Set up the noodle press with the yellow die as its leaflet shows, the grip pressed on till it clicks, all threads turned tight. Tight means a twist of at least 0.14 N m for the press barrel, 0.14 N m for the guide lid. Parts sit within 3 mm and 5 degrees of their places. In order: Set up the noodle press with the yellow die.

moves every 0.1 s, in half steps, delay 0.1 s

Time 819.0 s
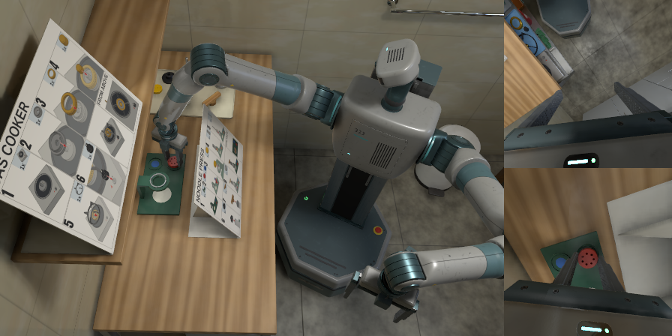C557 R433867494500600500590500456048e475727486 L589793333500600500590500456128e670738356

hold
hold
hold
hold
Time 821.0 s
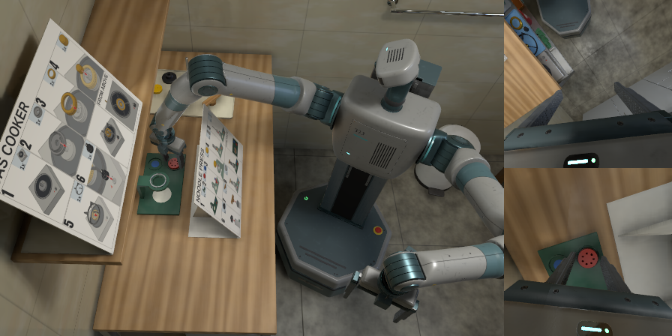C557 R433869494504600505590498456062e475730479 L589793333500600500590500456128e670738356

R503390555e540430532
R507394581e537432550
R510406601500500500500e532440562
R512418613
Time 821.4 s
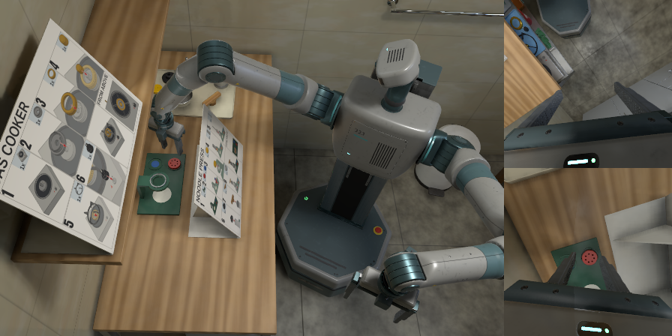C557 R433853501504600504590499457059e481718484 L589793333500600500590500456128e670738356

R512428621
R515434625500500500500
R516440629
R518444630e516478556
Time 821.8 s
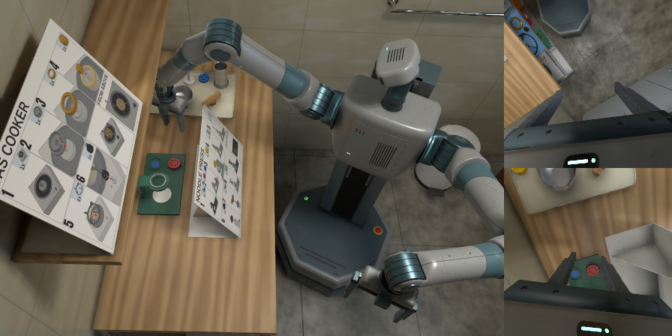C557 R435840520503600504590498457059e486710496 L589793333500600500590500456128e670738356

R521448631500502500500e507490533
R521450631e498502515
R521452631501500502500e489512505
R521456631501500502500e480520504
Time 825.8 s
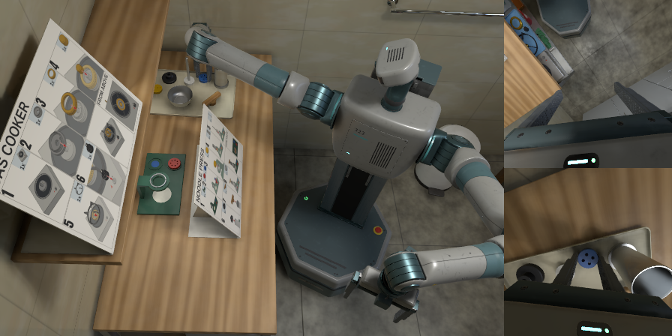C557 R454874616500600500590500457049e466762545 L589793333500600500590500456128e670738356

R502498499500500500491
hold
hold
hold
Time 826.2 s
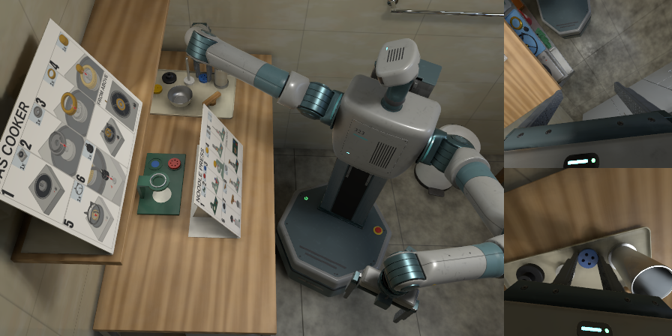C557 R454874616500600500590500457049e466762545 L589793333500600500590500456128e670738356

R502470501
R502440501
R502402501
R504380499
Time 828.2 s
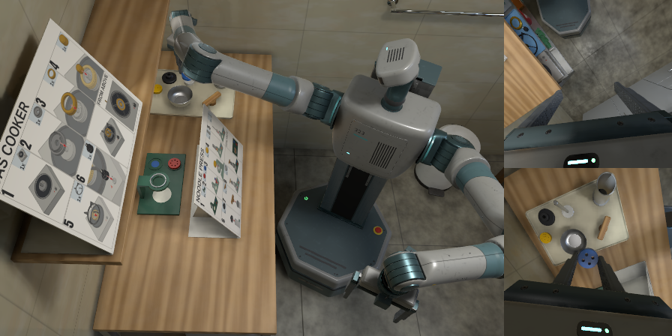C557 R443826569501600500585500447049e469734493 L589793333500600500590500456128e670738356

R465552377500508500500
R461554378
R462558380498506501500
R462560380498506501500
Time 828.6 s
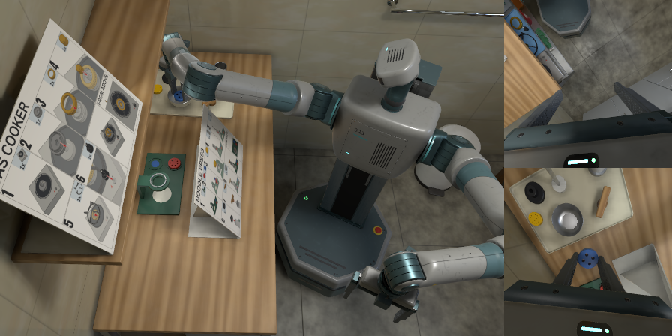C557 R436835549501600501582500443049e471737478 L589793333500600500590500456128e670738356

R460560382498508501500
R458562383498508501500
R458562383e512544434
R456562384499506502500
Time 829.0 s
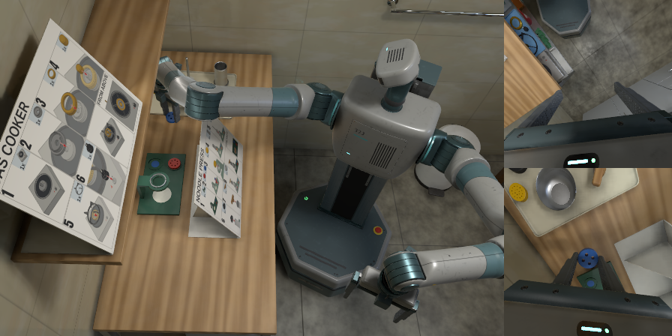C557 R429845529501600500580499440049e472745465 L589793333500600500590500456128e670738356

R457564385499506502500
R456564388498506501500
R457564394498506501500
R459558401500506500500
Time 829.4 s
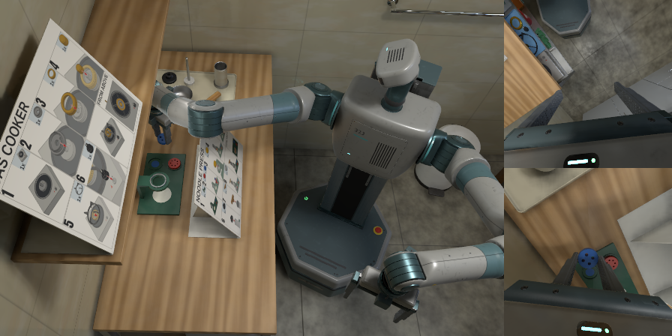C557 R421856510501600500578499437049e474753455 L589793333500600500590500456128e670738356

R467550420
R475538441499504502500
R486522465
hold
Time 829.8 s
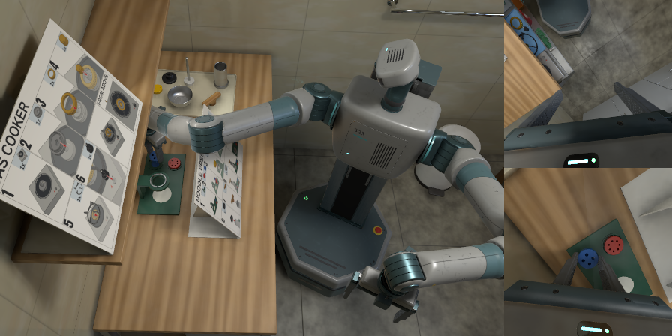C557 R415866496501600500576499435049e475762449 L589793333500600500590500455128e670738356

hold
hold
hold
R502510499
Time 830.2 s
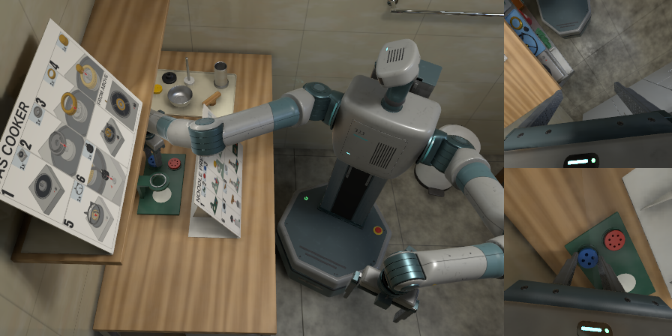C557 R414867494500600500576499435049e475763449 L589793333500600500590500456128e671738356

R502520499
R502524501
R502520501
R502510501
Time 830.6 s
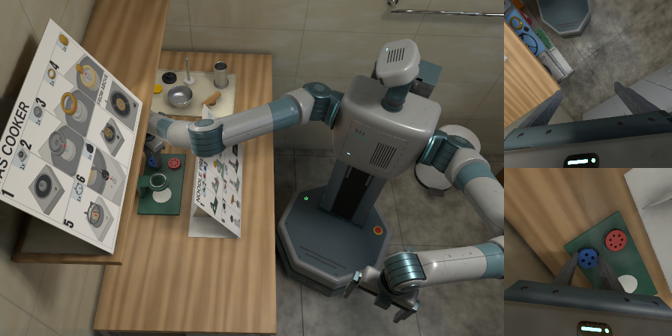C557 R413870494500600500576499435049e475765449 L589793333500600500590500456128e671738356

hold
hold
R502500501500500500514
hold
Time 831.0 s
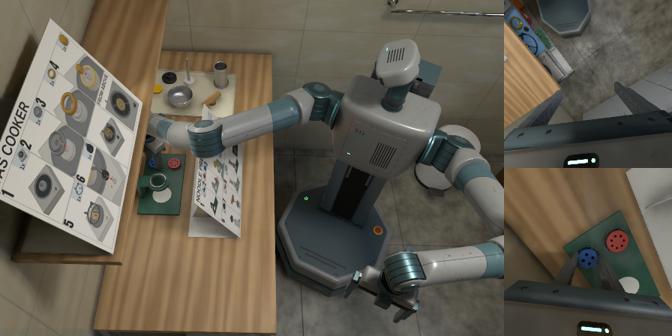C557 R413871494500600500576500435049e474766449 L589793333500600500590500456128e670738356

hold
hold
R502492501
R503472503
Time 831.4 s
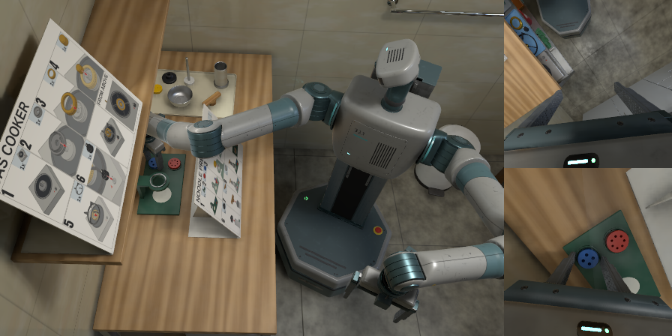C557 R413872494500600500576499435063e474766449 L589793333500600500590500456128e670738356

R501450512500504500505e502472506
R497446547500510500500e491470526
R491454586500516500500
R488470618500522500500
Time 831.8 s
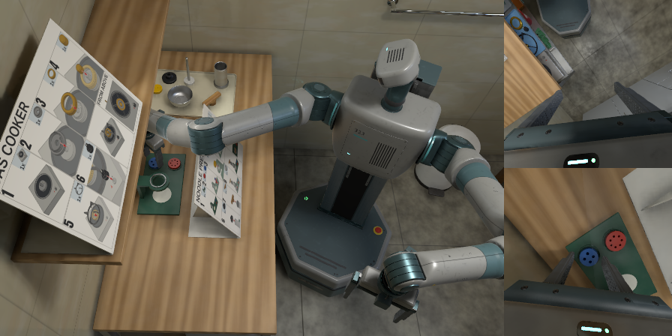C557 R413866496500600500575499433068e474762450 L589793333500600500590500455128e670738356

R486480633500524500500
R487488637500524500500
R487492637500524500500
R487494635501524502500
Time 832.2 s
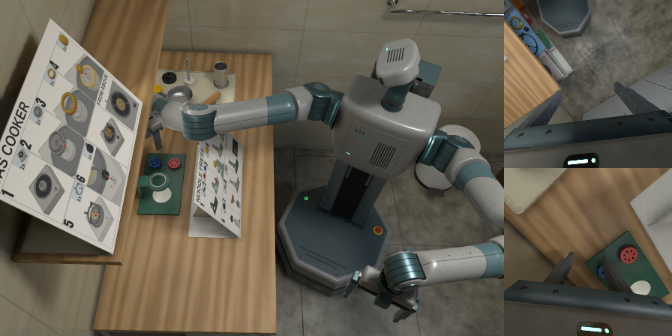C557 R411863516501600500566499424068e468762463 L589793333500600500590500455128e670738356

R487496635501524502500
R485500637501524502500
R487502637500526500500
R487502637502526499500
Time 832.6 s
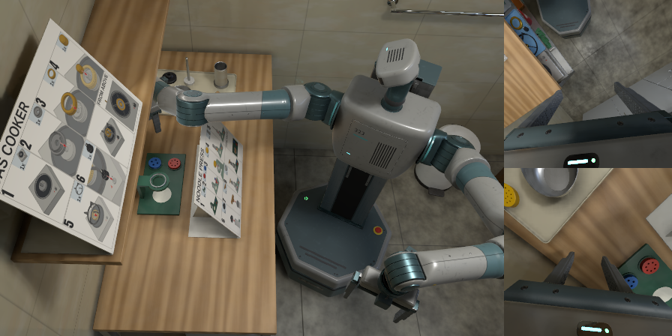C557 R409862538500600499555499416068e461765479 L589793333500600500590500456128e671738356

R487502637502524501500
R487502637501524502500
R487504637501524502500
R487506637501524502500
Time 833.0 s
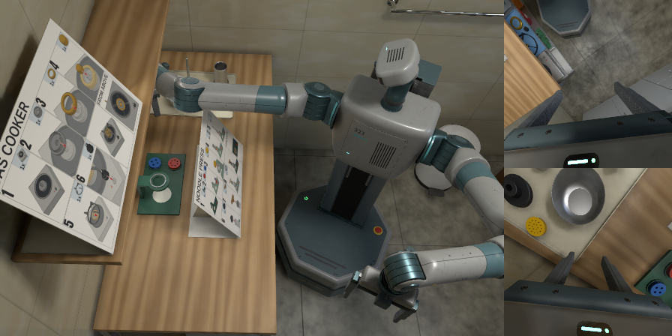C557 R406863560501600500542500409068e457770498 L589793333500600500590500456128e671738356

R487508635501524502500
R487508629501524502500
R490508617501522502500
R492506596501518502500
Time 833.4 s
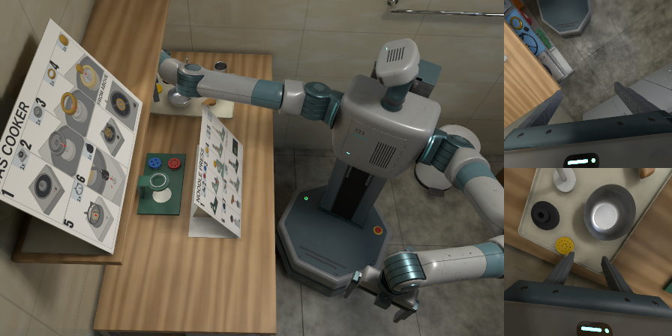C557 R404865582501600500529499404068e457777520 L589793333500600500590500456128e671738356

R494504573501512502500
R496500545501508502500
hold
R502498506
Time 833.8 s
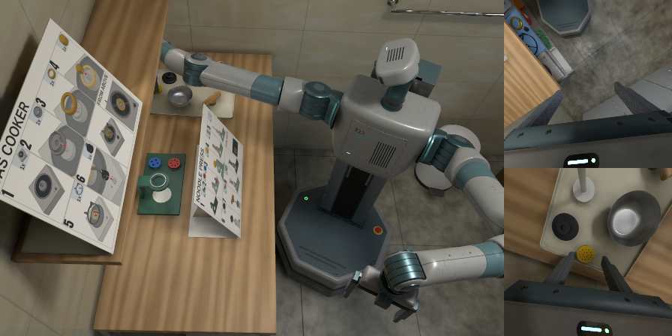C557 R402866596501600500521500402068e461782537 L589793333500600500590500456128e671738356

hold
hold
hold
R502516501
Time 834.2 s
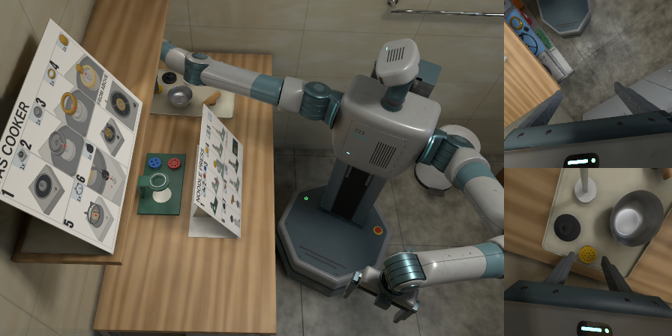C557 R402866597501600500520500402068e461782538 L589793333500600500590500456128e670738356

R502532501
R502542501
R502540501501500502500
R502526499
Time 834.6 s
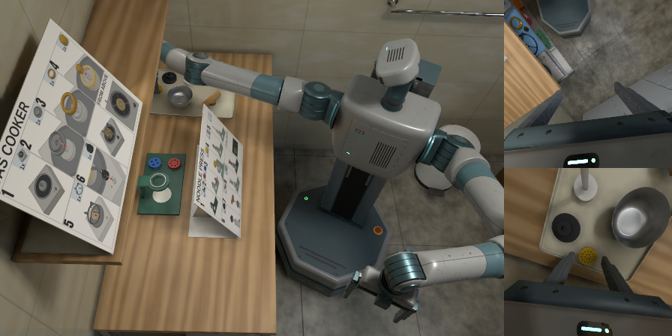C557 R402870597501600500520500402068e461783539 L589793333500600500590500456128e670738356

hold
hold
R504498501500500500473
hold
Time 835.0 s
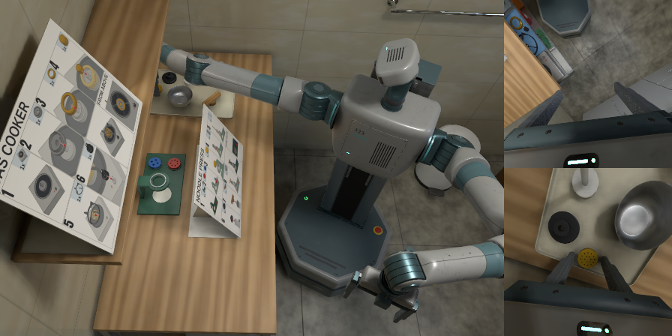C557 R402874597500600500520500402068e461784540 L589793333500600500590500456128e670738356

hold
hold
hold
R502496501500500500491
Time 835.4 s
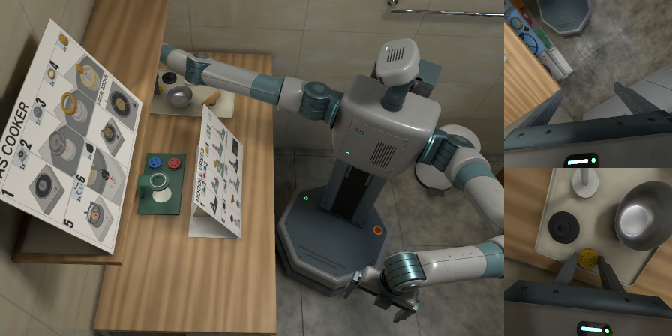C557 R402874597500600500520500402049e461784540 L589793333500600500590500456128e670738356

hold
hold
hold
hold
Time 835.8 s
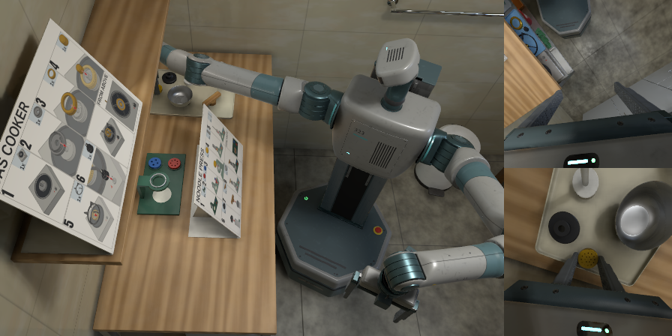C557 R402874597500600500520500402049e462785540 L589793333500600500590500456128e670738356

hold
R504496499
hold
hold
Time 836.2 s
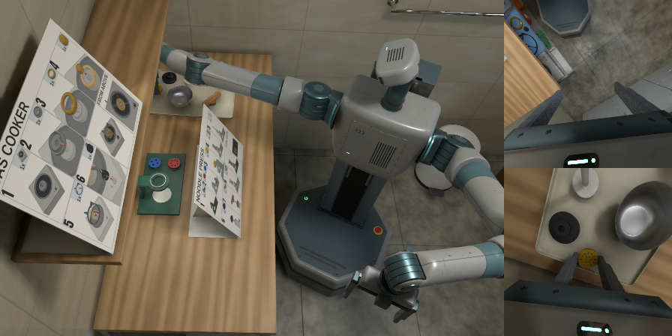C557 R402874597500600500520500402049e461785540 L589793333500600500590500456128e670738356

R504496501
hold
hold
hold
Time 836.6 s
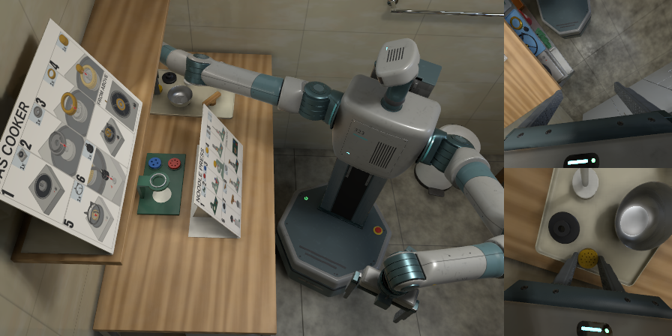C557 R402874597500600500520500402049e461784540 L589793333500600500590500456128e670738356

R505474490500494500500
R509452479500488500500
R512430449500474500500
R517422422500464500500
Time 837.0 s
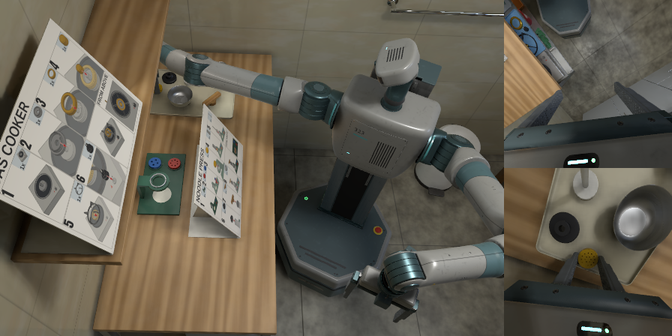C557 R403871596500600500523500403049e460783537 L589793333500600500590500456128e670738356

R520422401500454500500
R523426391502452499500
R524432387499450498500
R523436385499450498500
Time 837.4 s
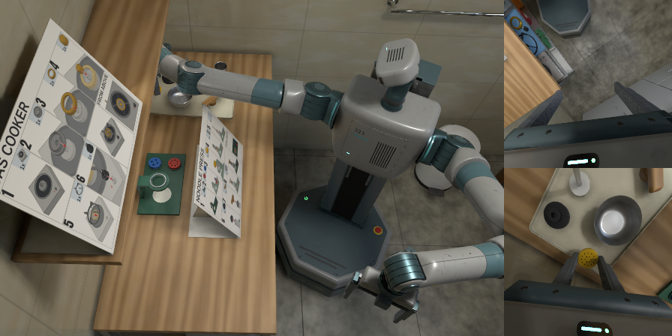C557 R405859581499600500544501410049e457773517 L589793333500600500590500456128e670738356

R525442385499448498500e515440384
R524446381499448498500e521440386
R526450378499448498500
R525452376499450498500
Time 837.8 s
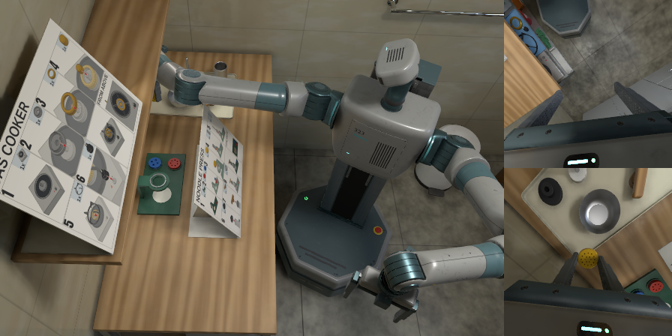C557 R408850562499600500568501427049e459763497 L589793333500600500590500455128e670738356

R525456376499450498500
R525460376499450498500
R525464376499450498500
R526468374499450498500
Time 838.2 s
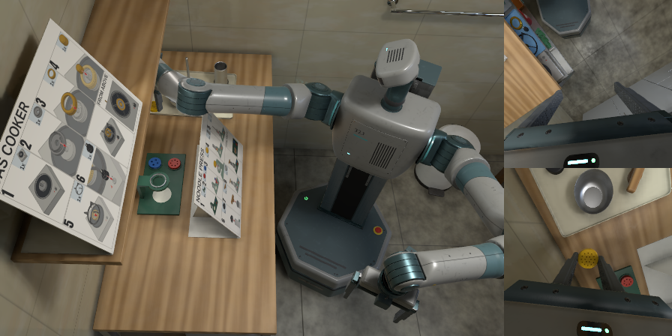C557 R411843542499600500586501449049e464754479 L589793333500600500590500456128e670738356

R526472372500450500500
R526476372500450500500
R526480372500450500500
R526482372499448498500
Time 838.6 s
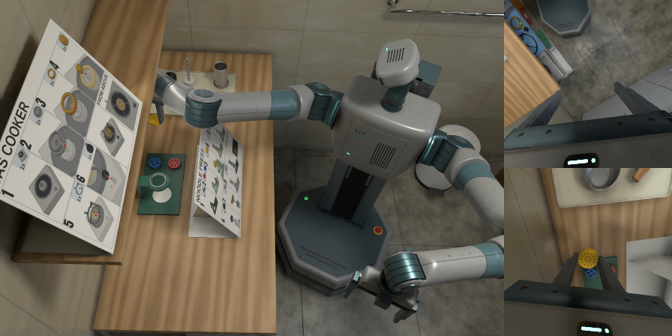C557 R415838521499600501597501476049e472748462 L589793333500600500590500456128e670738356

R525488370499448498500e559476423
R525492370499450498500e560480427
R525496370498450501500e561486429
R526500372498450501500e561494429
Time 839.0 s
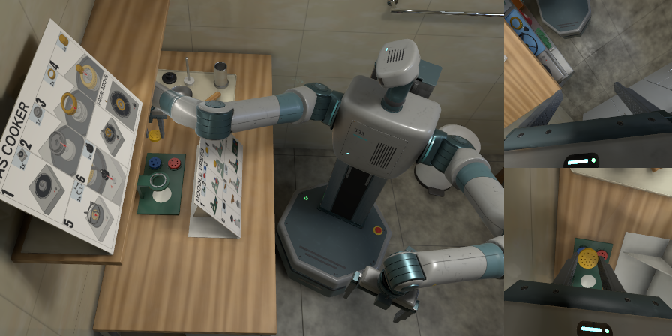C557 R418836499500600501600500505049e482744449 L589793333500600500590500456128e670738356

R526506372500450500500e558500434
R526510372500450500500e557504436
R524516379500452500500
R522518388498456501500
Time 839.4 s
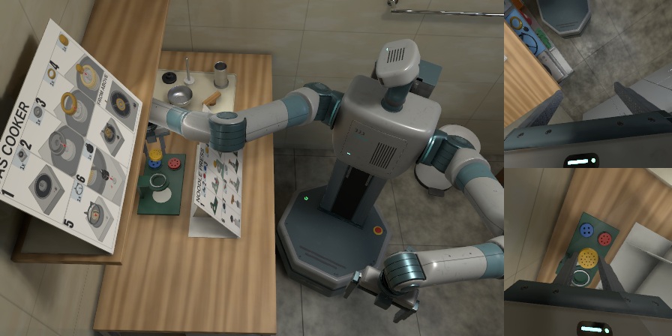C557 R422838478500600501594500533049e492743438 L589793333500600500590500456128e670738356

R519518407498462501500
R515516429498472501500
R509510460500482500500
hold
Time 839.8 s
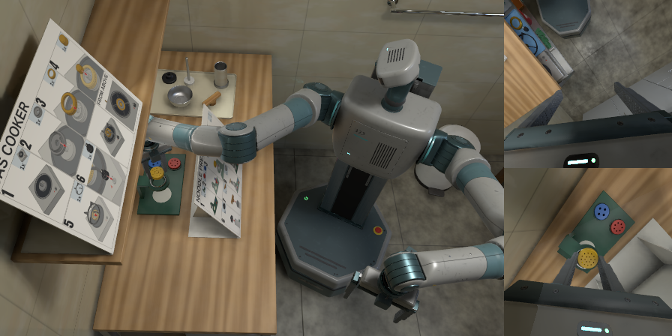C557 R424841462499600500585500553049e498745430 L589793333500600500590500456128e670738356

R503500495
hold
hold
R502508501
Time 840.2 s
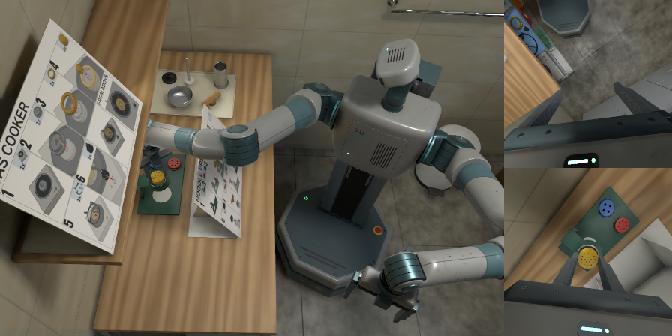C557 R425842459500600500582500557049e499745429 L589793333500600500590500456128e671738356

R502520501
R502526501
R502522501
R502512501
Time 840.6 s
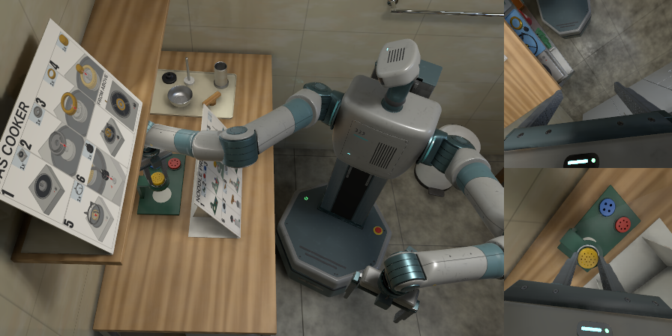C557 R425844459500600500583500556049e499747429 L589793333500600500590500456128e671738356

hold
hold
hold
hold
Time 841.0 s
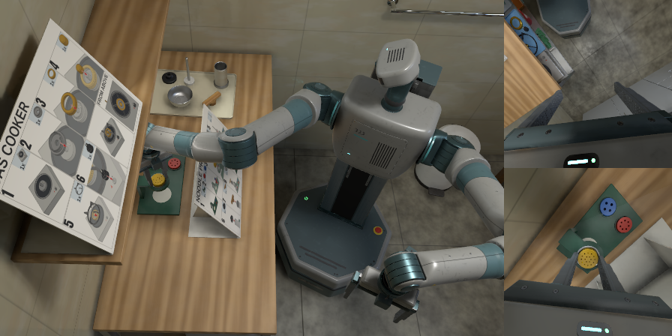C557 R425846459500600500583500556049e498748429 L589793333500600500590500456128e671738356

hold
R502498501500500500513
hold
hold
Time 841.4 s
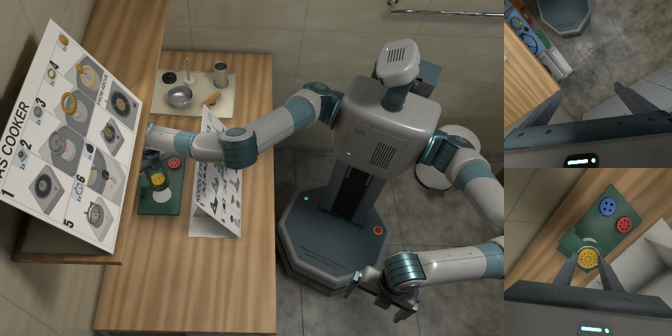C557 R425846459500600500583500556062e498748429 L589793333500600500590500456128e671738356

hold
R503484503
R504458505
R509436524498500501516
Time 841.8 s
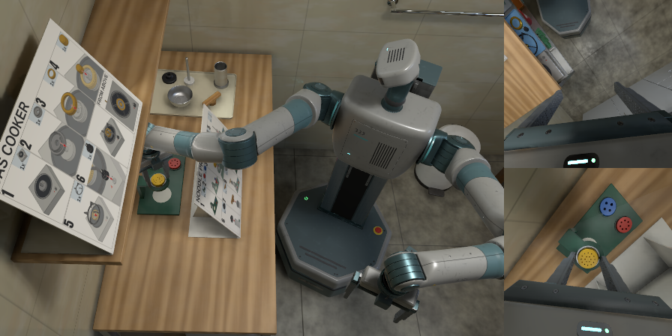C557 R425846459500600500583500556062e498748429 L589793333500600500590500456128e671738356

R521424559e509446523
R530428591500498500500e500438535
R537440614500494500500
R540452626500486500500
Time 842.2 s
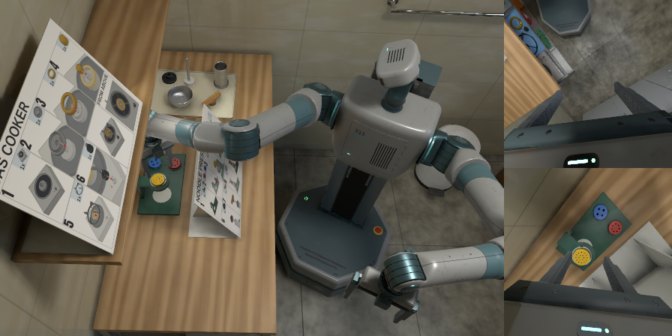C557 R427835466499600500582501557078e500740432 L589793333500600500590500456128e671738356

R541462630499474498500
R544468631501466498500
R544472633502462499500
R545478635502460499500e480444576
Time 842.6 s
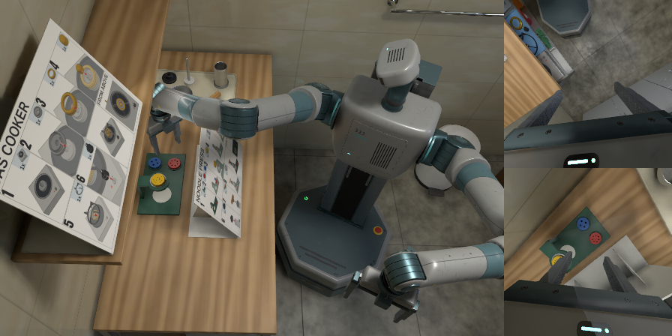C557 R434829487500600499575501566078e498729442 L589793333500600500590500456128e670738356

R545482635502460499500e479444587
R545486635502460499500
R545490635502460499500
R545492635500460500500
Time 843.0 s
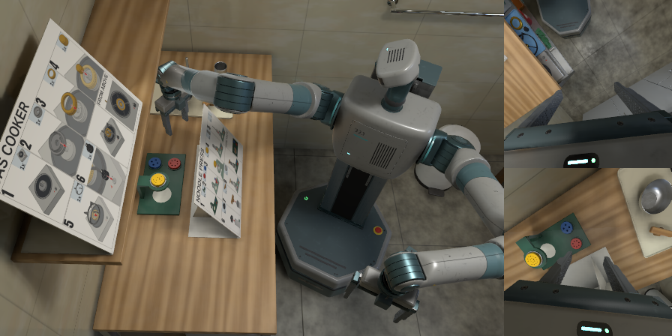C557 R441826509500600500558501581078e494719456 L589793333500600500590500456128e670738356

R546496632500460500500
R547498634500462500500
R547502634502462499500
R547504634502460499500
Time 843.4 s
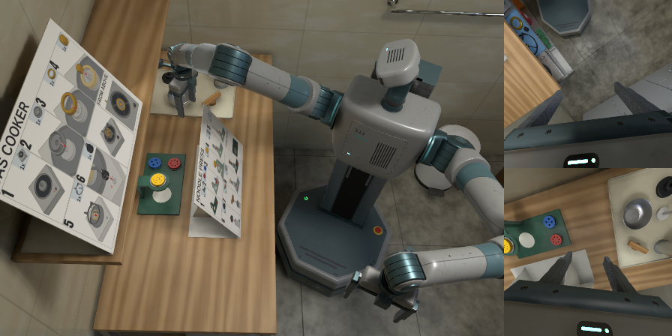C557 R448825530500600499538501592078e491711475 L589793333500600500590500456128e670738356

R546508632502460499500
R546512632502460499500
R546516632502460499500e487496614
R546518632502460499500e475516594
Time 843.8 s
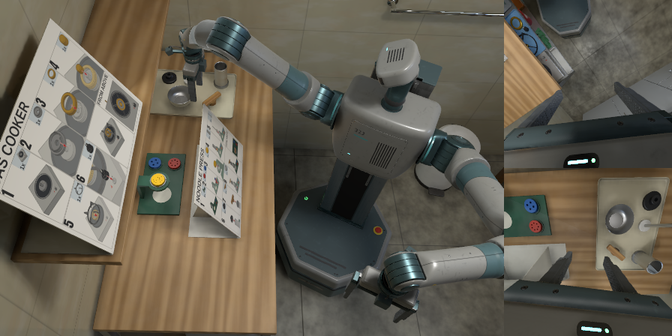C557 R455826552500600499517501599078e489707495 L589793333500600500590500456128e670738356

R546522632502460499500e459538576
R546524632502460499500e448556565
R546528631502460499500e443570562
R544530631502460501500e441580565
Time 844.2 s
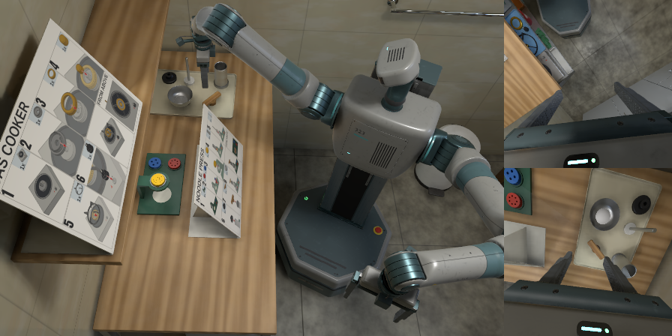C557 R463830573501600499494501600078e484711511 L589793333500600500590500456128e670738356

R546534631502460501500e440592567
R544536627502462501500e440602567
R542538619502464499500e448602571
R535536600500468500500e458596564
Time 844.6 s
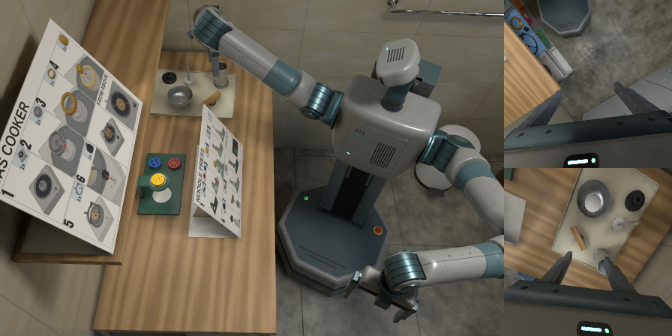C557 R470836595500600500472501596078e475725522 L589793333500600500590500456128e670738356

R529530579500474500500e471578552
R522522554501482502500
R515510529502490501500
hold
